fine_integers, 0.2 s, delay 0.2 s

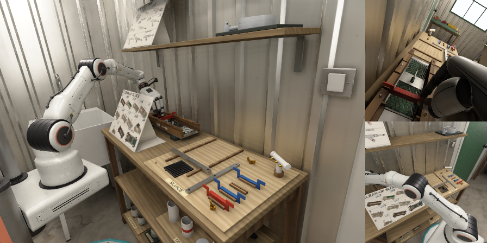R 713 51 108, 11 -17 -98, -39 -91 12, 0, tips 23 57 176, 24 75 178, 9 64 89, -15 61 79, -31 59 72. Base. Camera -213 -814 483, 75 57 -33, 58 -81 -7
71251,5132,10828,29254,-5830,2119,0,2264,5723,17629,2378,7531,17829,936,6414,8868,-1477,6089,7937,-3147,5944,7204,0,0,0

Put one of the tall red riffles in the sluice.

70917,5186,9563,29076,-5854,3013,0,2614,7533,17006,2701,5498,17016,936,6416,8860,-1510,6129,7891,-3083,5937,7205,-12,2,0
